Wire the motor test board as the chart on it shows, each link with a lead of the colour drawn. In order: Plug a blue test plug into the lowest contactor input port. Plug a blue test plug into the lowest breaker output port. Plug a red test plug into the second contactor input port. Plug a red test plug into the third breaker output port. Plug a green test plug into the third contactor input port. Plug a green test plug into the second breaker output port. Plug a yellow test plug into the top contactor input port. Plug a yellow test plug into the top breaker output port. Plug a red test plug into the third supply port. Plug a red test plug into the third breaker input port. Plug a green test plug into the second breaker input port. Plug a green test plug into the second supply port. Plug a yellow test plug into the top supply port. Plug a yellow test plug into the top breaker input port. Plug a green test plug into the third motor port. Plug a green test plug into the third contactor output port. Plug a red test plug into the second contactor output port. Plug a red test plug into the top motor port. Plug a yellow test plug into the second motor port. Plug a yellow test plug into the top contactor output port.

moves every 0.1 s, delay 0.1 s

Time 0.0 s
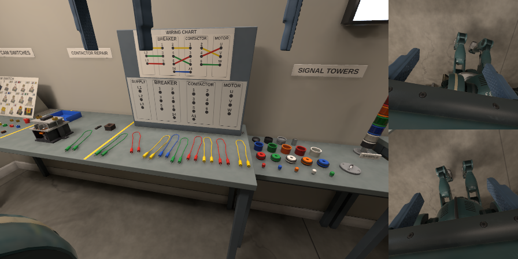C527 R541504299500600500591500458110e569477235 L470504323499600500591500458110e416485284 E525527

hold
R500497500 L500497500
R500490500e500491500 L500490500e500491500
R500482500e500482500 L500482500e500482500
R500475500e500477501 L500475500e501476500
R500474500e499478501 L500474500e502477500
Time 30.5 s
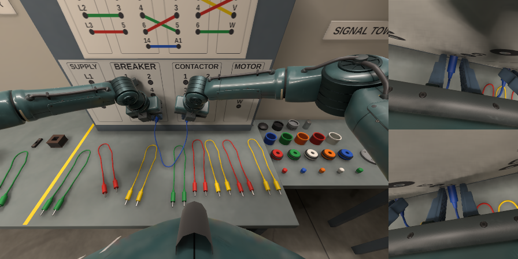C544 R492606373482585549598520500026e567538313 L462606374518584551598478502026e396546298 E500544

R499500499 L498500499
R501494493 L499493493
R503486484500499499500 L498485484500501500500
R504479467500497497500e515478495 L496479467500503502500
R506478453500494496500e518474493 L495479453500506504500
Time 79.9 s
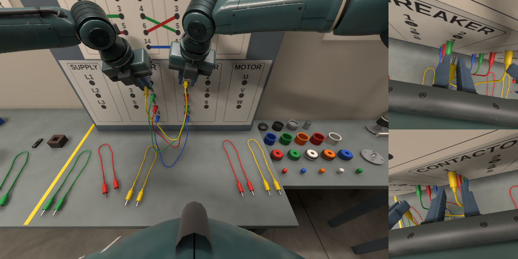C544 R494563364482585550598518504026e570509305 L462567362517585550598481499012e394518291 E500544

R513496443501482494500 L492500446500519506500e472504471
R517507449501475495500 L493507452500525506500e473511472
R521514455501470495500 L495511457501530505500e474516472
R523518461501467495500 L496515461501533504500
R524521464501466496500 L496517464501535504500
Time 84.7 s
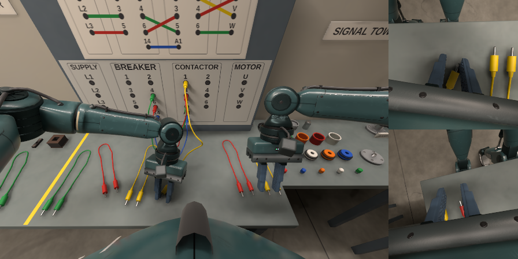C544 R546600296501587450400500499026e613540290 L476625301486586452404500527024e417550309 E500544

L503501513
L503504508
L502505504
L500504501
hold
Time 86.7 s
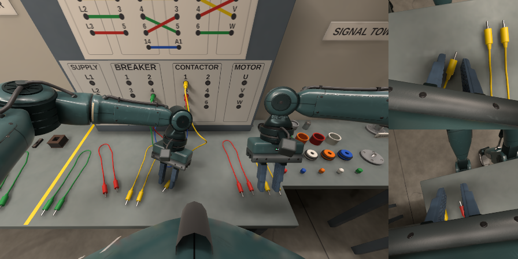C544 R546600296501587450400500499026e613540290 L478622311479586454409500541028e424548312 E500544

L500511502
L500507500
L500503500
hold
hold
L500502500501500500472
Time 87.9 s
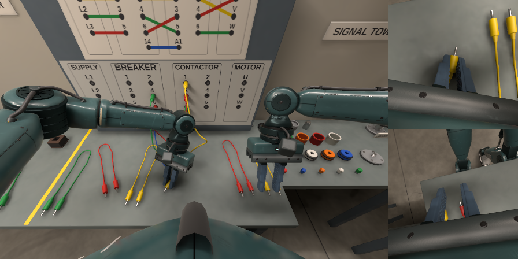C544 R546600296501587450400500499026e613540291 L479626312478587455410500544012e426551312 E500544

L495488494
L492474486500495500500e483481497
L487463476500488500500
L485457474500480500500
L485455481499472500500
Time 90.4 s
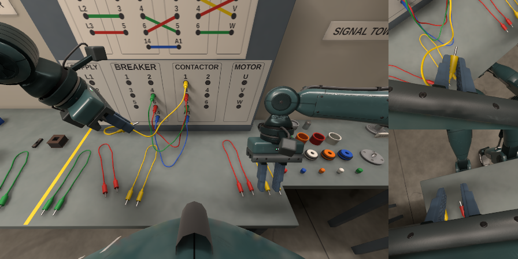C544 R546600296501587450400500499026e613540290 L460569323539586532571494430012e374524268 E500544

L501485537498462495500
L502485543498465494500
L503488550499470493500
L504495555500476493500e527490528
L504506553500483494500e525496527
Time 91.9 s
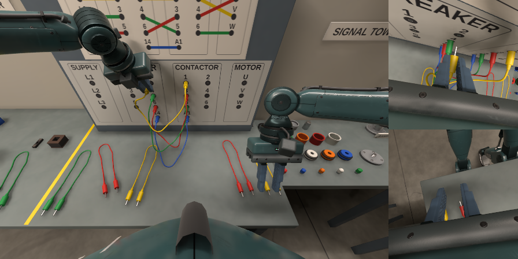C544 R546600296501587450400500499026e613540291 L462569366517585550598479502012e395516291 E500544

L501500510499500500500
L500500508
L500500507500500500500
L500500507
L500500506
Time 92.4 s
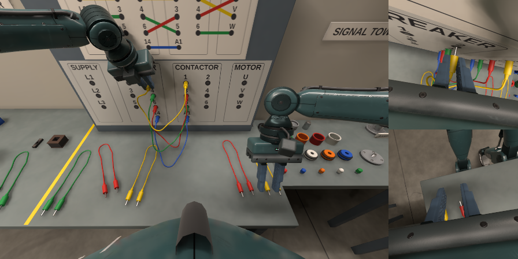C544 R546600296501587450400500499026e613540290 L462569370517585549598479502012e397517293 E500544

L500500505
hold
hold
hold
L500500507
L500500512
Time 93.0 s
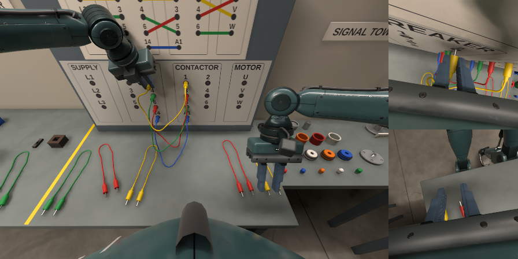C544 R546600296501587450400500499026e613540291 L462569371517585549598479502012e398517294 E500544

L500500515502500500500
L500500516504500500500e505499503
L500500516
hold
hold
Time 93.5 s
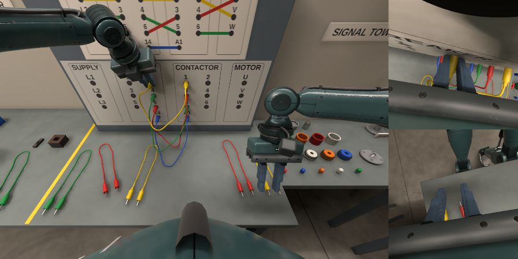C544 R546600296501587451400500499026e613540291 L463569375517585549598480502012e400517296 E500544

L499500506502499499500
L500500501501500499510
L500500499501500500506
L501500499501500500500
hold
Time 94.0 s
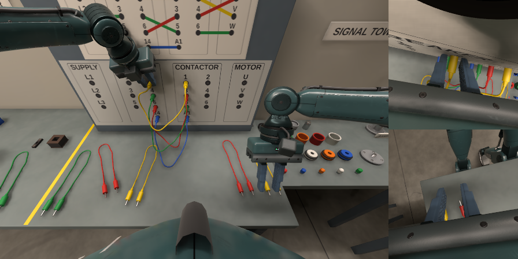C544 R546600296501587450400500499026e613540290 L462569373517585549598480501018e399517295 E500544

hold
hold
L500500499
hold
L500500499
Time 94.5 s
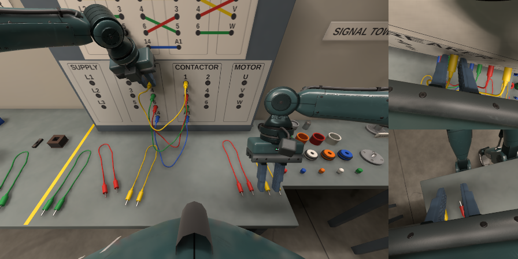C544 R546600296501587450400500499026e613540290 L462569373517585550598479502018e399517295 E500544

hold
L500500500500500500482
hold
hold
hold
hold
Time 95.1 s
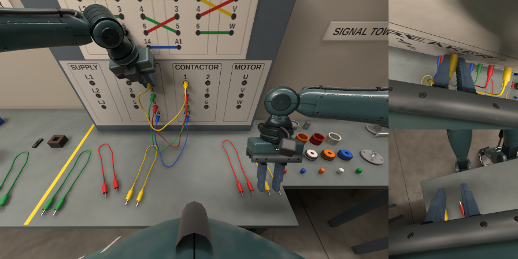C544 R546600296501587450400500499026e613540290 L462569373517585550598479502012e399517295 E500544

hold
hold
L500500502
L500500506501500500500
L500500511503499500500
hold
L499500511
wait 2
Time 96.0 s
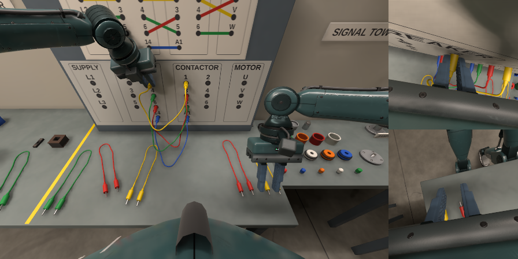C544 R546600296501587451400500499026e613540291 L462569374517585550598480502012e400517296 E500544

L500500506501500499500
L500500502500500499514
L500500501
hold
hold
L499499498
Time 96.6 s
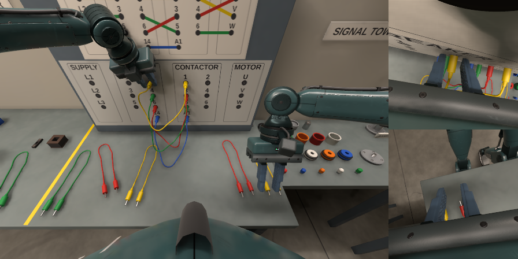C544 R546600296501587450400500499026e613540290 L462569373517585550598479502026e399517295 E500544

R500500500 L498493493500500501500
R500499499 L497485484500501502500
L496479467500503503500e486486481
R500499499 L495479452500506504500e479487474
R499500499 L498486444500513505500e475493472
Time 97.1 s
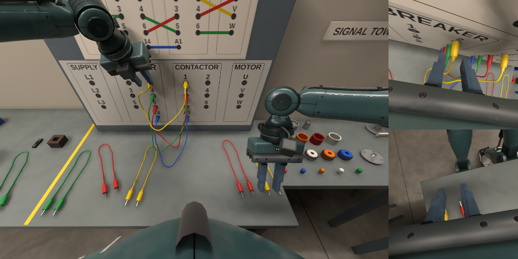C544 R546600295501587450400500499026e613540290 L461563364516585549598482499026e396514291 E500544

L503496444500521506500e476501475
R498502500 L508506449501528506500e478508479
L512512454501533505500e482512484
R498502500 L515516460501535504500e485514489
R498502500 L516518464501537503500e490515494
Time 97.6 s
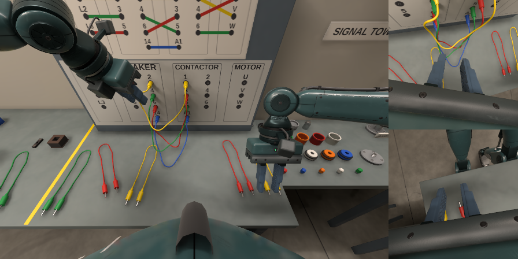C544 R546600295501587450400500499026e613540291 L464563338528586542590492456026e384515279 E500544

R498502500 L517519466501537503500
R497502500 L517519468501538502500
R497502500 L518519470502538502500
R497502500 L518520471502538501500
R497502500 L519521472501538501500e505509512
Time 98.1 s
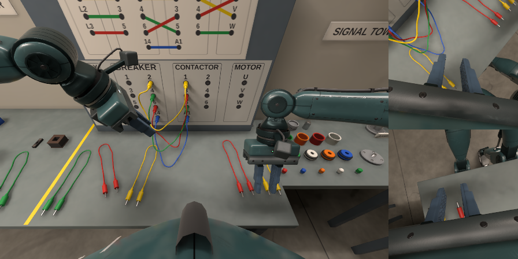C544 R544601295501587450400500499026e612540292 L473573321546587520543498410026e381523278 E500544

R497503500 L518521473501538500500
R497503500 L519520474501538500500
R497503500 L518520475501538500500
R496503500 L519521476500538500500e521512527
R496503500 L518521477500538500500e526509528
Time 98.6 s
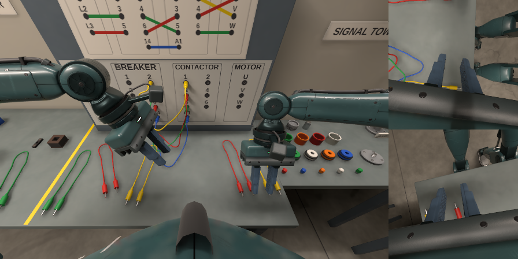C544 R543602295501587450400500499026e611541293 L483583307548587488477500403026e386529287 E500544

R496503500 L518521478500538500500
R496503500 L518521478500538500500
R495504500 L518522480500538500500
R495504500 L517522483500538500500e541513527
R495505500 L516523486500538500500e542513524
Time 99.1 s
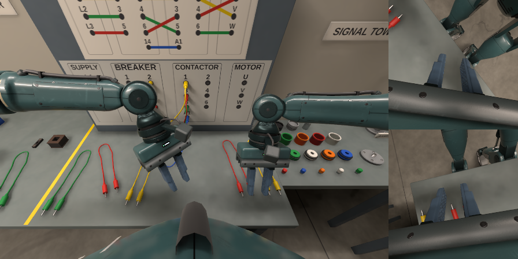C544 R540604295501587450400500499026e609542294 L492595296530587460421499439026e401536302 E500544

R494505500 L514523490500537500500e545514521
R493506499 L511523495500533500500e541514516
R493505500 L507520501500527500500
R494505499499500500500 L503516504500519500500
R496502500 L502509506500511499500
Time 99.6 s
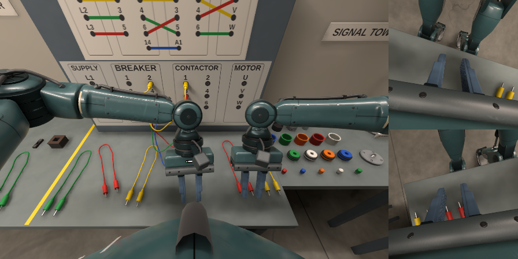C544 R537607295501587450400500499026e606544297 L498607293503586449400499492026e423543311 E500544

R498501500 L500505503501505499500
L500501501
hold
hold
hold
B500502500
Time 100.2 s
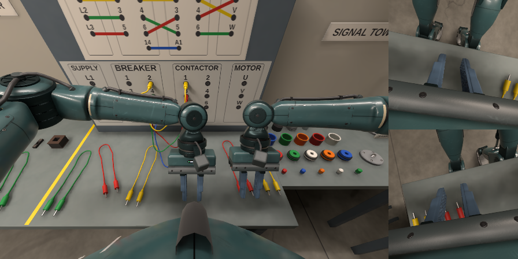C544 R536608295501586450400500499026e605544297 L498608294501587450400500499026e426545312 E500544

B499506500
B499511500
B498516500
B498520500
B497524500
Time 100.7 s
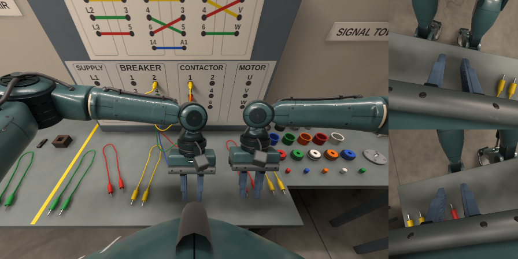C544 R536608295500586450400500499026e606544297 L498608294501587450400500499026e427545312 E500544

B497528500
B496531501
B496534501
B496536501
B496538500
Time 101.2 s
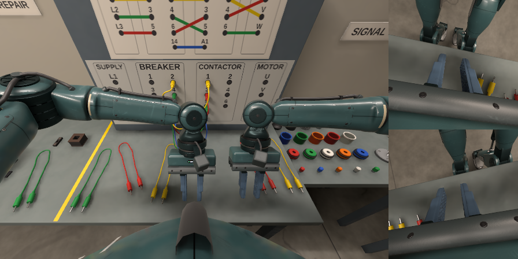C544 R536608295501586450400500499026e607544298 L498608294501587450400500499026e428545312 E500544

B496539500
B495539500
B495540500
B495539501
B496538501
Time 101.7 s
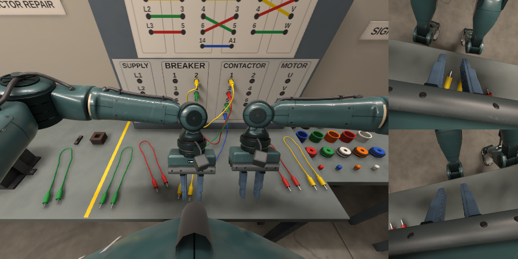C544 R536608295501586450400500499026e607544298 L498608294501587450400500499026e428545312 E500544

B496536500
B496534500
B496532500
B497529501
B497526500
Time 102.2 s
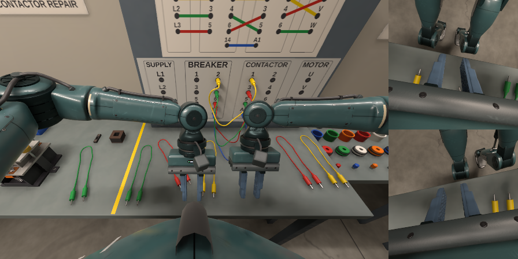C544 R536608295501586450400500499026e607544298 L498608294501587450400501499026e427545312 E500544

B498521500
B498517500
B499513500
B499509500
hold
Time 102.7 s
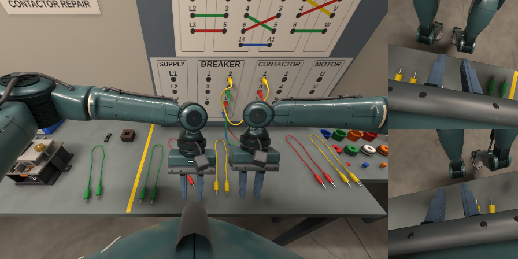C544 R536608295501586450400500499026e606544297 L498608294501587450400501499026e426545312 E500544

hold
hold
R500500500500496500500 L500503500500496500500
R499501501500490500500 L499506501500490500500
R499502503500481500500 L499512505500481500500
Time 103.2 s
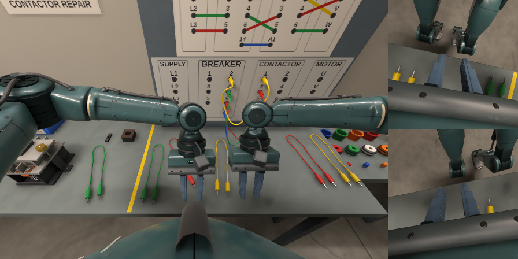C544 R536608295502586450400500495026e605544298 L498609294503587450400500495026e425545312 E500544

R499503507500474500500 L499517512500474500500
R499504515500472500500 L499519524500473500500e482508494
R499505522500475500500 L499518536500475500500e486506495
R500505525501483500500 L500514541500482500500e496507498
R500504524501490500500 L500510538500490500500e502506500
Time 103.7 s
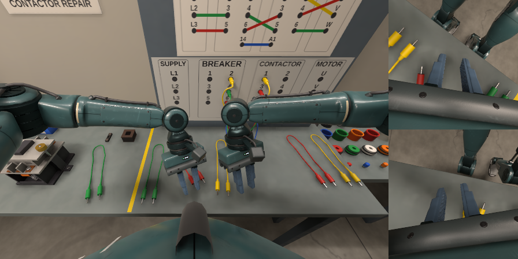C544 R536610302523586455411500455026e595545304 L498617306523586455411500455026e417549310 E500544

R500503518 L501505528
R500502511 L500502517501499500500
L500500507
R500500501
L501500500500500500500
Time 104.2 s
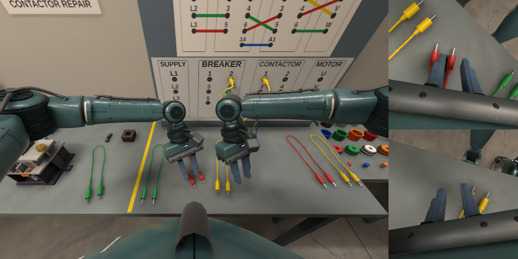C544 R536611309525586457413500450026e590546306 L498619316525587457414500450026e419551310 E500544

hold
L500500500
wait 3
L499500500
hold
hold
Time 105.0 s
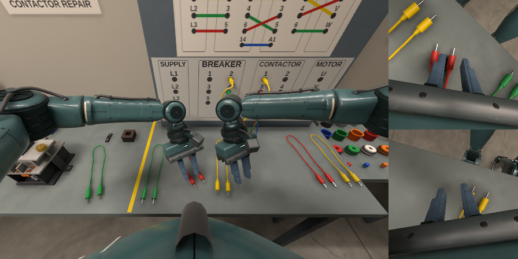C544 R536611309525587457413500450026e590545306 L498619316525587457414500449026e419551310 E500544

hold
L501505500500501500500
L502511500500502500500
L502516500500502500500
L501517500500502500500
L500514500
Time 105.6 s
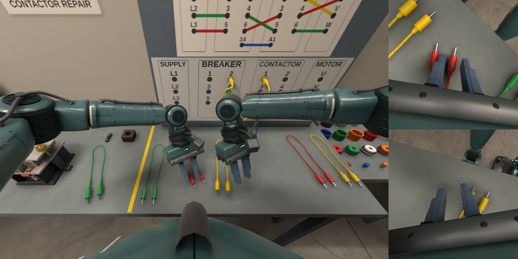C544 R536611309525587457413500450026e590545306 L498624316524587456413500452026e420553310 E500544

L500509500
hold
hold
L500502499500500500474
hold
hold
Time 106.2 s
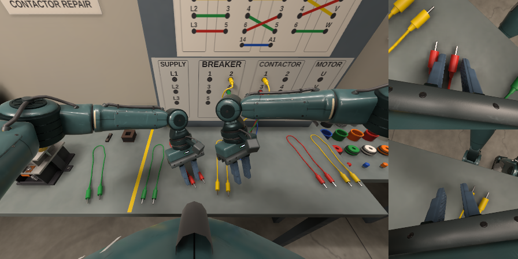C544 R536611309525587457413500450026e591546307 L498627316524587456412500452025e421556310 E500544

hold
hold
hold
L500501500
R499500498 L499493499501500498500
R497501496 L497483498503500494500e485490497
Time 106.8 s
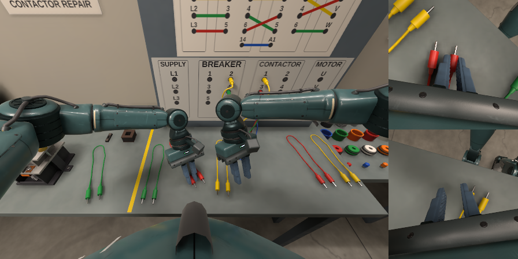C544 R536611309525587457413500450026e590546307 L498627316524587456412500452012e421556310 E500544

R492502495 L493478496506501487500
R487503496e491501504 L488480494509502481500
R481504498e486501506 L486486493511502477500
R476506499e480502508 L486490492512502475500
R467510500500501500500e471506510 L486494492512502475500
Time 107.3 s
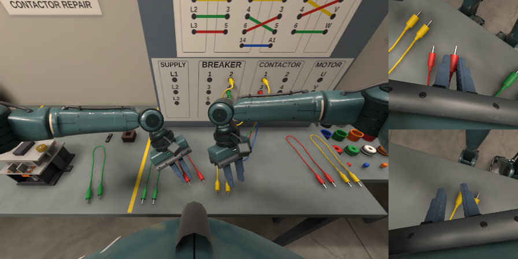C544 R530613307525587457413500450026e587546308 L493618314548582469416532457012e404554303 E500544

R459511501 L486495493511502476500
R453511502500501501500 L488496494509502480500
R453510507500501501500 L491498495507501485500
R468508521 L496499498504501491500
R485505533500501500500e474502502
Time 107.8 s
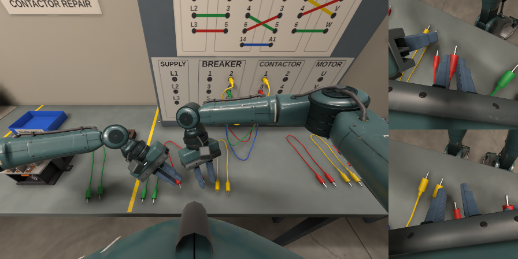C544 R508617309524587456413500451026e567551313 L487616311573565480432566467012e386561286 E500544

R496503531 L500500501
R499501521
R500501510
hold
hold
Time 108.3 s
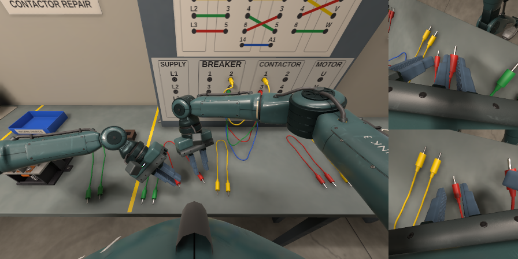C544 R506619320524586456412500452026e559552313 L487616311574564480433567468012e385562284 E500544

hold
hold
hold
L501500499
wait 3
R499506498
R498512497500499500500
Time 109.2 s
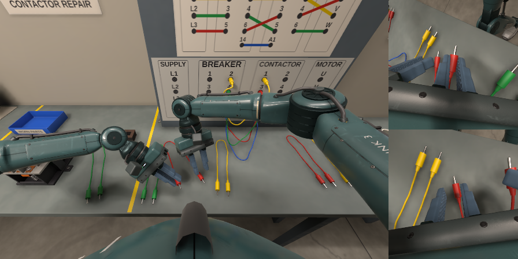C544 R506619320524587456412500452026e559552313 L487616311574564480433567468012e385562284 E500544

R499517497
R499517499
R499514499
R499509500
R500504500
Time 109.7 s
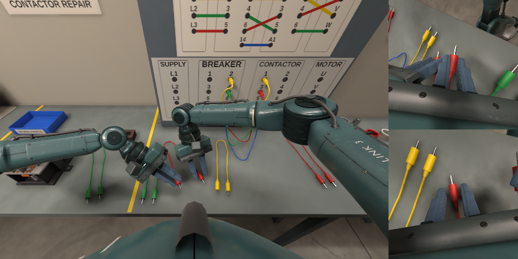C544 R505626319524586456413500451026e557557313 L487616311574564480433567468012e385562284 E500544

hold
hold
R500502500500500500474
hold
hold
hold
